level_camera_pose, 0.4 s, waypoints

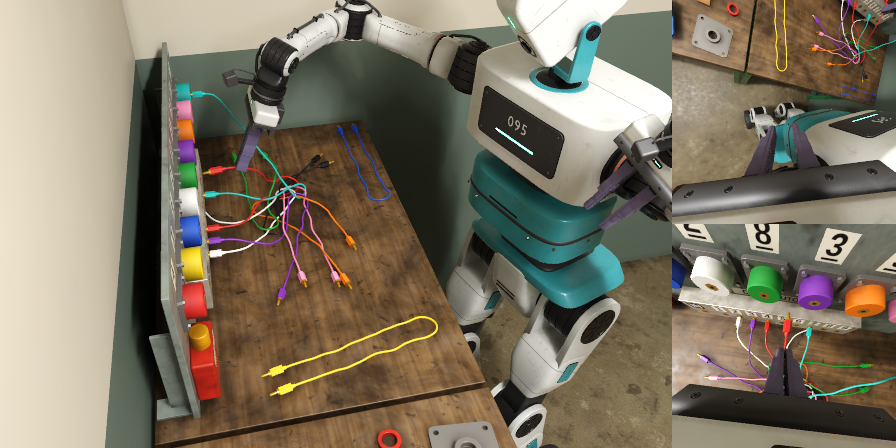R -207 766 1091, -37 93 -8, -21 0 98, 3. L 421 614 742, -23 91 34, -48 -41 78, 28. Base. Camera 953, 0 65 76, 100 0 0
R448692523463593492479500598003 L605653436477591534452459578028 B500500500

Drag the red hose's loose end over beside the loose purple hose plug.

R456691483460591491478500598000 L605653436477591534452459578029
